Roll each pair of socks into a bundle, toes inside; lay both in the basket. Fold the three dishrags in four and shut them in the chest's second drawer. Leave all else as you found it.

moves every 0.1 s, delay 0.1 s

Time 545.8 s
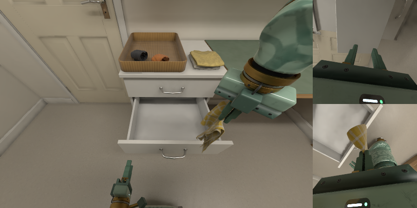C550 R548560291500600500576500435003e617523277 L470639278504526596499597474040e426592174 E500550

B501523498
B500510499
hold
hold
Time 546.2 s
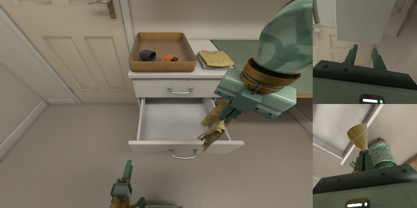C550 R548560291500600500576500435003e617523277 L470639278505526596499597474040e426592174 E500550

hold
hold
hold
hold
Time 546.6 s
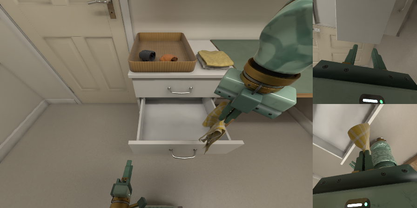C550 R548560291500600500576500435003e617523277 L470638278504526596499597474040e426592174 E500550

hold
hold
hold
hold
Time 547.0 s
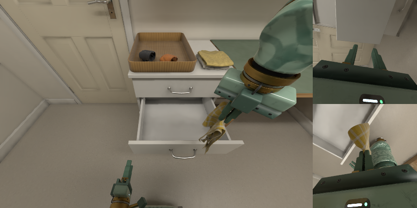C550 R548560291500600500576500435003e617523277 L470638278504526596499597474040e426592174 E500550

hold
hold
hold
hold
